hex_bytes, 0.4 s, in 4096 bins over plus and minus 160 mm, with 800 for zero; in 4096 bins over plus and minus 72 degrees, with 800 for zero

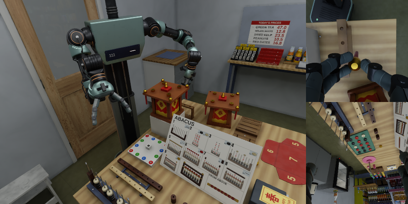R -205 398 576, 28 83 -49, 87 0 50, 126, tips 0 -75 146, 12 74 147, -12 74 147. L 201 556 1115, -16 97 17, 70 -1 72, 11, tips 0 13 145, 12 -14 146, -12 -16 147. Base. Camera 795, -4 52 86, 100 8 0

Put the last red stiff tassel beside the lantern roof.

8008008008008008000008008008008008008008008008004B0B9D5807F780A8A2FFF800800800800800800800800800800800800
